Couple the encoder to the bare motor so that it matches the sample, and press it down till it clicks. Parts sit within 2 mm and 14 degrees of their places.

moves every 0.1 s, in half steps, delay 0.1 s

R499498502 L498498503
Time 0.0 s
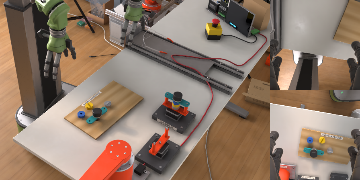C542 R443743548500600500539500592126t518426647i518574647m482574647r482426647e413699617 L514743610500600500461500408126t518574647i518426647m482426647r482574647e474695674

hold
Re500514497
Re502520497 Le501498498
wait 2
L500498503
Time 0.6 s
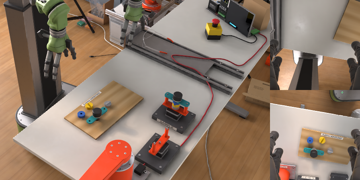C542 R443743548500600500539500592126t518426647i518574647m482574647r482426647e414702617 L514743610500600500461500408126t518574647i518426647m482426647r482574647e474695674

R499498504
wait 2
B501497505
B505491516
B510484532
B515476547
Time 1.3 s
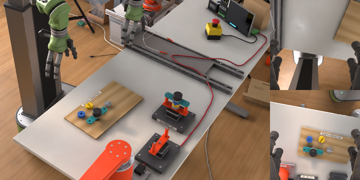C542 R445742548500600500537500593126t518426647i518574647m482574647r482426647e415702615 L515743611500600500463500407126t518574647i518426647m482426647r482574647e474695674

B519470559
B522465568
B524462574
B525461576
B524462575
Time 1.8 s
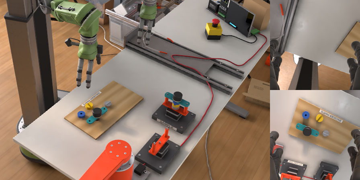C542 R480743539500600500514500599126t518426647i518574647m482574647r482426647e437702596 L533743616500600500486500401126t518574647i518426647m482426647r482574647e478695668

B522465570
B520469563
B517474552
B512480538
B507488522
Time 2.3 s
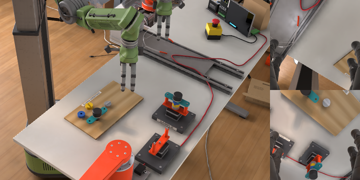C542 R513743539500600500492500600126t518426647i518574647m482574647r482426647e456701585 L548743626500600500508500400126t518574647i518426647m482426647r482574647e482695665

hold
hold
hold
hold
hold
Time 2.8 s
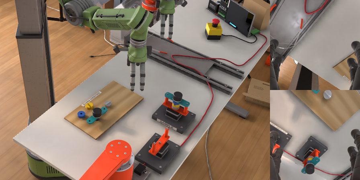C542 R516743540500600500489500599126t518426647i518574647m482574647r482426647e458701585 L548743628500600500511500401126t518574647i518426647m482426647r482574647e482695665

hold
hold
hold
hold
hold
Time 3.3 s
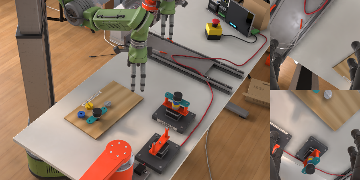C542 R517743539500600500489500599126t518426647i518574647m482574647r482426647e458702585 L549743627500600500511500401126t518574647i518426647m482426647r482574647e483695664

R481514509500488500500t500502500i500499500m500499500r500501500
R468534514500476500500t500507500i500493500m500493500r500507500
R458548517500468500500t500512500i500488500m500488500r500512500e463528528 Le501498498
R455552519500466500500t500511500i500489500m500489500r500511500
R497498500500500500500t500508499i500490499m500490499r500510499
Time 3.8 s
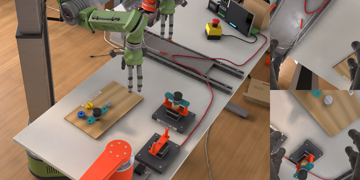C542 R511750542500600500473500596111t518436647i518564647m482564647r482436647e451706590 L549743627500600500511500401126t518574647i518426647m482426647r482574647e483695664

R516474494t500505500i500489500m500489500r500511500
Rt500505500i500489500m500489500r500511500
Rt500506500i500488500m500488500r500512500
Rt500507500i500489500m500489500r500511500
Rt500508500i500489500m500489500r500511500
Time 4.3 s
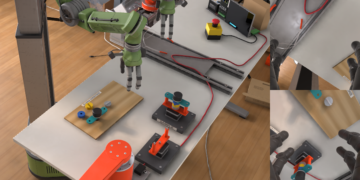C542 R512749541500600500476500597087t518446647i518549647m482549647r482451647e453705588 L549743627500600500511500401126t518574647i518426647m482426647r482574647e483695664

Rt500509500i500488500m500488500r500512500
Rt500509500i500488500m500488500r500512500
Rt500509500i500488500m500488500r500512500
Rt500510500i500488500m500488500r500512500
Rt500512500i500494500m500494500r500506500
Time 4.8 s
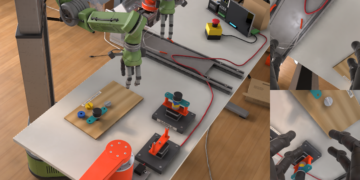C542 R512749542500600500476500597056t518459647i518531647m482531647r482469647e453705588 L549743627500600500511500401126t518574647i518426647m482426647r482574647e483695664

Rt500512500i500494500m500494500r500506500
Rt500512500
Rt500508497i500484495m500484495r500516495
Rt500502500i500499500m500499500r500501500
R498502503500498500500t500501501
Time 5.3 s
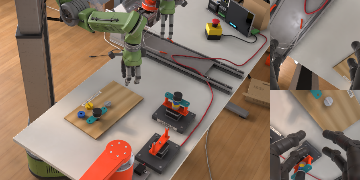C542 R512749542500600500476500597025t518477646i518519646m482519646r482481646e453705588 L549743627500600500511500401126t518574647i518426647m482426647r482574647e483695664

R499524502500490500500
R499548502500480500500t500501500
R493568503498470499500
R488578506498464499500
R479582509500462497500
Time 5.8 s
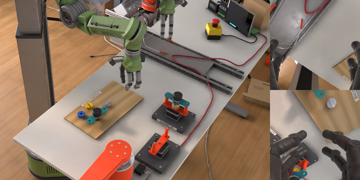C542 R512757542499600500463499593027t518478647i518521647m482521647r482479647e452708589 L549743627500600500511500401126t518574647i518426647m482426647r482574647e483695664

R469580512500462497500
R457574519498462499500
R447564523498462499500
R437552527498462499500
R430538529498464499500
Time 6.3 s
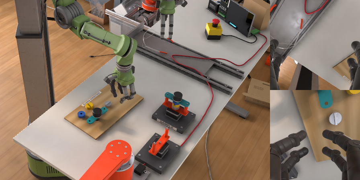C542 R503778545500600500434499575027t518478646i518521647m482521647r482479647e445713595 L549743627500600500511500401126t518574647i518426647m482426647r482574647e483695664

R437524527498470499500
R449512520498476499500
R469504512500486500500
hold
hold
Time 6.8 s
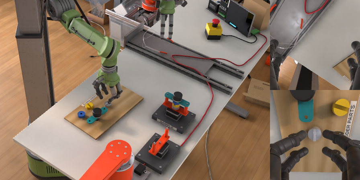C542 R490784551501600500418500557027t518478646i518521647m482521647r482479647e436711606 L549743628500600500511500401126t518574647i518426647m482426647r482574647e483695664

hold
hold
hold
R496498502
R496498502
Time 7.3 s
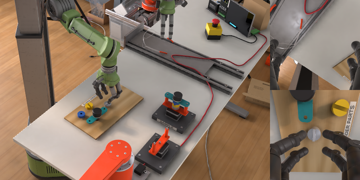C542 R490784551500600500418500557027t518478646i518521647m482521647r482479647e436711606 L549743627500600500511500401126t518574647i518426647m482426647r482574647e483695664

R496498502
hold
hold
hold
R500504497500490500500
R502512494500482500500
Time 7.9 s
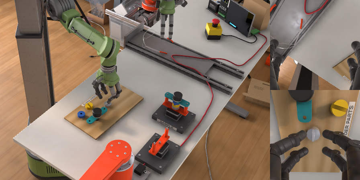C542 R489784551500600500417500555027t518478646i518521647m482521647r482479647e436711606 L549743627500600500511500401126t518574647i518426647m482426647r482574647e483695664

R501526496500486500500
R500538500
R500538500
R499530502
R499516502
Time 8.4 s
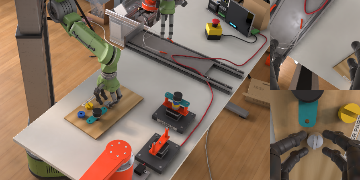C542 R490792550500600500413500550027t518478646i518521647m482521647r482479647e438713604 L549743627500600500511500401126t518574647i518426647m482426647r482574647e483695664

hold
R497498500
hold
Rt500502500i500497500m500497500r500503500
Rt500505500i500494500m500495500r500505500
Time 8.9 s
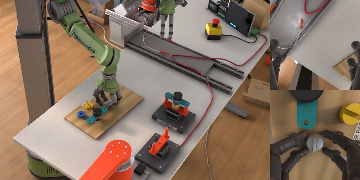C542 R490793550500600500413500550026t518479646i518521647m482521647r482479647e438713604 L549743627500600500511500401126t518574647i518426647m482426647r482574647e483695664

Rm500494500r500506500
Rt500505500i500494500m500494500r500506500
Rt500505500i500494500m500494500r500506500
Rt500505500i500494500m500494500r500506500
Rt500505500i500499499m500499499r500501499
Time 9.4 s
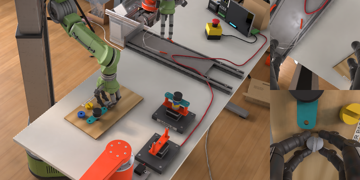C542 R490793550500600500413500550011t518486647i518513647m482513647r482487647e438713604 L549743627500600500511500401126t518574647i518426647m482426647r482574647e483695664

Rt500502499i500495498m500495498r500505498
Rt500505497i500490495m500490495r500510495
Rt500505497i500488495m500488495r500511495
R499494502i500490496m500490496r500510496
R499470502m500492497
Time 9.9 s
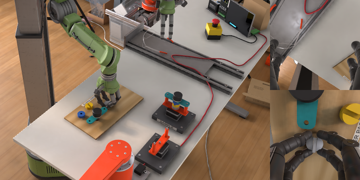C542 R490793550500600500413500550006t519488646i518511646m482510645r482489646e438713604 L549743627500600500511500401126t518574647i518426647m482426647r482574647e483695664

R501440498
R514420483500498500500
R532416461500496500500
R550426440
R562442426500496500500
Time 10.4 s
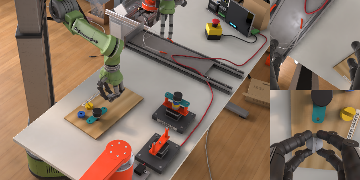C542 R494777545501600500413501549006t519488646i518510646m482510645r482489646e440711602 L549743628500600500511500401126t518574647i518426647m482426647r482574647e483695664

R568452418
R569456416500496500500
R569458416500496500500
R569462419500496500500
R571464418498496499500
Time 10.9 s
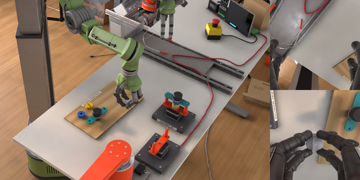C542 R514765521500600500411500545006t519488646i518510646m482510645r482489646e462709578 L549743627500600500511500401126t518574647i518426647m482426647r482574647e483695664

R572468416498496499500
R571472413498496499500
R573476414498496499500
R572482416498496499500
R569488419
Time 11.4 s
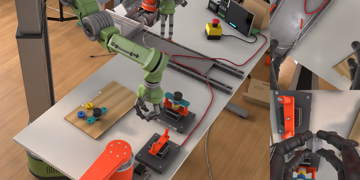C542 R531759501499600501409499542006t519488646i518510646m482510645r482489646e478702560 L549743627500600500511500401126t518574647i518426647m482426647r482574647e483695665

R555504433497498498500
R538516453497498498500
R517516480
R505504496
hold
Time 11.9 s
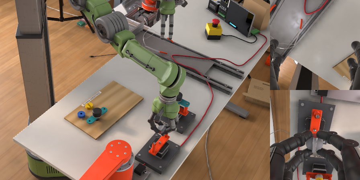C542 R542761488499600500409499541006t519488646i518510646m482510645r482489646e491692545 L549743627500600500511500401126t518574647i518426647m482426647r482574647e482695665

hold
hold
hold
R497516500497502498500
R497532500495504497500
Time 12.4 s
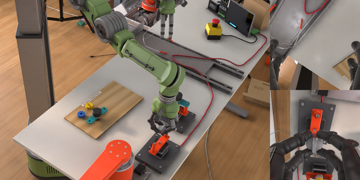C542 R542761488500600500409500541006t519488646i518510646m482510645r482489646e491693546 L549743627500600500511500401126t518574647i518426647m482426647r482574647e483695665

R497548505t499505498m500494498
R498550503497502498500
R496546502
R498534503
R499516502
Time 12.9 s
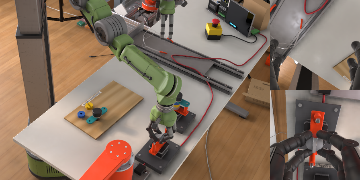C542 R542773488501600497410502543006t519488646i518510646m482510646r482489646e490696546 L549743627500600500511500401126t518574647i518426647m482426647r482574647e482695665

hold
hold
hold
hold
hold
hold
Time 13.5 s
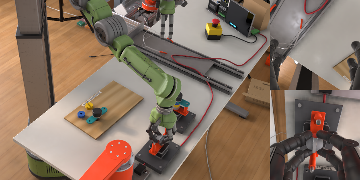C542 R543775488502600497410503543006t519488646i518510646m482510646r482489646e491697546 L549743627500600500511500401126t518574647i518426647m482426647r482574647e483695665

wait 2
R498498503502500501500
R497502505503502502500
R498504503
R498506503
R496504502
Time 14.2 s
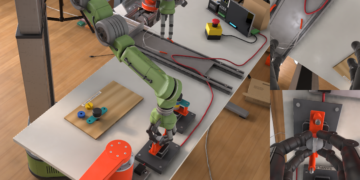C542 R542776488500600499410501544006t519488646i518510646m482510646r482489646e492696545 L549743627500600500511500401126t518574647i518426647m482426647r482574647e483695665

R496504502
hold
hold
hold
R498504503502500501500
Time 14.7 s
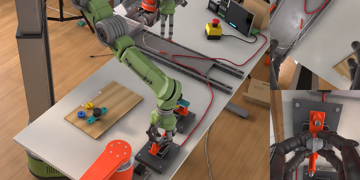C542 R542777488500600499410501544006t519488646i518510646m482510646r482489646e492696545 L549743627500600500511500401126t518574647i518426647m482426647r482574647e482695665

R498508503t500503499i500494498m500494498r500507498
Rt500501499i500498499m500498499r500502499
R498500503t500499500i500501500m500501500r500499500
Rt500499500i500501500m500502500
Rt500498500i500502500m500502500r500499500
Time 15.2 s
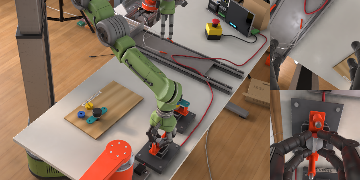C542 R542778488500600499410500544009t519487646i518512646m482512646r482487646e492695544 L549743627500600500511500401126t518574647i518426647m482426647r482574647e482695665

Rt500498500i500502500m500502500r500498500
Rt499494500i500507500m500507500r500494500
Rt499492500i500509500m500509500r500492499
Rt499493500i500508500r500494500
Rt500498500i500504500
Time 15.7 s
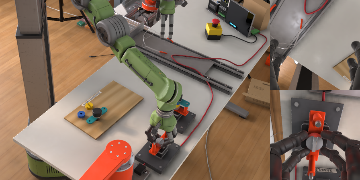C542 R542778488500600499410500544027t518478646i518521646m482520646r482480646e492695544 L549743627500600500511500401126t518574647i518426647m482426647r482574647e483695665

Rt500500501
hold
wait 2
R496470502t500497499i500503500m500503500r500496500
R493440507500502500500t500494499i500506500m500506500r500493500
R472426526500506500500t500495500
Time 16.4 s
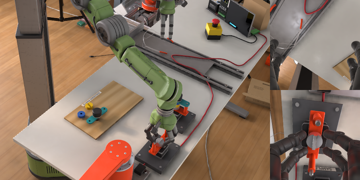C542 R542775488500600499410500544031t518476646i518523646m482523646r482477646e492695545 L549743627500600500511500401126t518574647i518426647m482426647r482574647e483695665

R445432550502510501500
R424450566502512501500
R416470573502514501500
R411490577502514501500
R411500577503512502500
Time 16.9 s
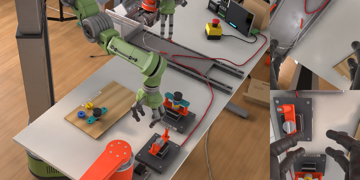C542 R525762504501600498415502553040t518472647i518528646m482528646r482472646e474705563 L549743628500600500511500401126t518574647i518426647m482426647r482574647e483695665

R411508577503512502500
R411514577503512502500
R411518577502512501500
R411520577502512501500
R412524575502514501500
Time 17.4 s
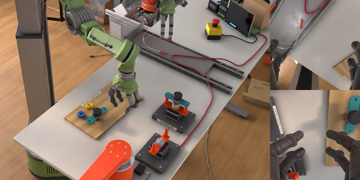C542 R503765523501600499421501562040t518472647i518528646m482528646r482472646e455710584 L549743627500600500511500401126t518574647i518426647m482426647r482574647e483695664

R412528575502514501500
R414534576502512501500
R416536573500512503500
R418542572500512503500
R424544566502512501500
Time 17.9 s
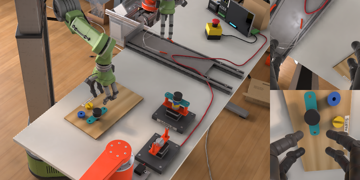C542 R484773540500600499428501570040t518472647i518528646m482528646r482472646e443711603 L549743627500600500511500401126t518574647i518426647m482426647r482574647e483695664

R440546553502510501500
R461542534500508500500
R481526516
R493510507
hold
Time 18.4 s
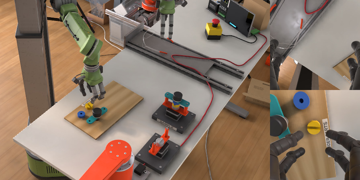C542 R473782549500600500433500574040t518472647i518528646m482528646r482472646e437709617 L549743628500600500511500401126t518574647i518426647m482426647r482574647e483695664

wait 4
R497500500
hold
hold
hold
R501520498
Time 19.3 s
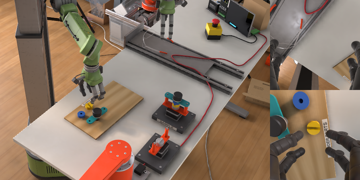C542 R473783549500600500433500574040t518472647i518528646m482528646r482472646e437709617 L549743627500600500511500401126t518574647i518426647m482426647r482574647e483695664

R504540498
R503550500
R500544500
R499528502
hold
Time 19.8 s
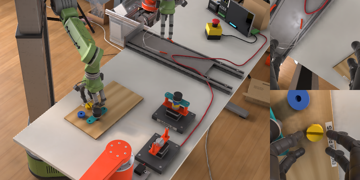C542 R474793549500600500433500574040t518472647i518528646m482528646r482472646e438711615 L549743627500600500511500401126t518574647i518426647m482426647r482574647e483695664

hold
hold
Rt500505500i500496500m500496500r500505500
hold
Rt500505500i500496500m500496500
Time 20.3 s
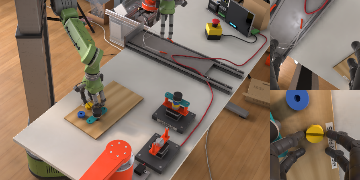C542 R474793549500600500433500574035t518475647i518526646m482526646r482474646e438712615 L549743627500600500511500401126t518574647i518426647m482426647r482574647e483695664

Rt500504500i500496500m500496500r500504500
Rt501500500i500499500m500499500r500501500
Rt500505498i500493498m500494498r500507498
Rt500510496i500486495m500487495r500514495
Rt500514495i500481493m500482494r500518493
R497484500i500482494m500487496
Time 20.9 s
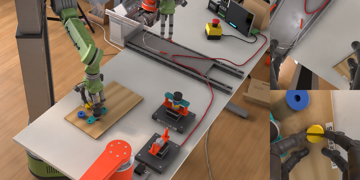C542 R474793549500600500433500574027t518479646i518522646m482517644r482484644e438712615 L549743627500600500511500401126t518574647i518426647m482426647r482574647e483695664

R497458500t500514496i500481494m500492498r500508498
R509436491t500513496i500482494m500497500r500502500
R529424476500496500500t500511497i500485496m500500501r500500501
R552428458500492500500t500507498i500489497m500504502r500496502
R569442444502490501500t500505498i500491498m500506502r500494503
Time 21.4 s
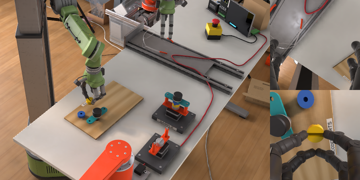C542 R477780546500600499432501573025t518481646i518522646m482508642r482493642e439710610 L549743628500600500511500401126t518574647i518426647m482426647r482574647e483695664

R577454437502490501500t500504499i500493499m500508503r500492503
R579460433501490498500t500503499i500495499m500507502r500493502
R581464435501490498500t500503499i500496499m500506501r500494501
R581466435500490500500t500502499i500497499m500504501r500496501
R579468436500490500500m500503501r500497501
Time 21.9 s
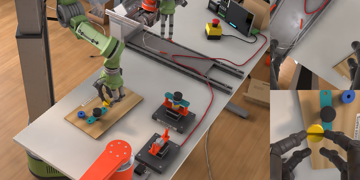C542 R498769529500600500425499567027t518479647i518523647m482517645r482484645e453712588 L549743627500600500511500401126t518574647i518426647m482426647r482574647e483695664

R581470435498490499500t500503499i500495498m500501500r500499500
R581474435498490499500t500506498i501491497m500496498r500504498
R583476434500490497500t500508498i501489497m500493498r500507498
R583478434500490497500t500510497i501487496m500491497r500509497
R582480433498490499500t500510497i501486496
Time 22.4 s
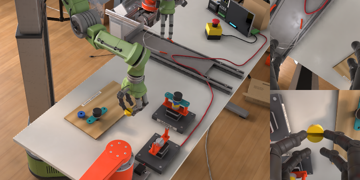C542 R520763512499600501420499560026t518480647i518522646m482514644r482487644e471707567 L549743627500600500511500401126t518574647i518426647m482426647r482574647e483695664

R582484433498490499500t500507498i501489497m500499500r500501500
R582488433498490496500t500505498i501492498m500504502r500496502
R576506438498490496500t500504499i501494499m500506503r500494503
R563532449497492498500t500503499i501496499m500506502r500494502
R541550466498494499500i501496499m500505501r500495501
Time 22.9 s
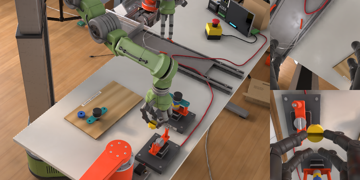C542 R539761496499600501415499553026t518480647i518522646m482514645r482487644e486698552 L549743627500600500511500401126t518574647i518426647m482426647r482574647e482695665

R518556486t500502499i501497499m500504500
R500546500i501497499m500503500r500497500
R494524505i501497499
Rt500505499i501493498m500497499r500503499
Rt500508497i501488496m500492497r500508497
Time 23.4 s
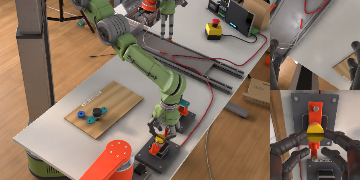C542 R545772491499600501414499550027t518479647i518523647m482519646r482482645e492695546 L549743627500600500511500401126t518574647i518426647m482426647r482574647e482695665

R497500500498500499500t500512496i501482494m500487496r500513496
R499500502t500510496i501485495m500491497r500508497
Rt500508497i501488496m500498500r500501500
R498498503500504500500t500505499i501493498m500506503r500494503
R500498503498512499500t500504499i501495499m500508503r500492503
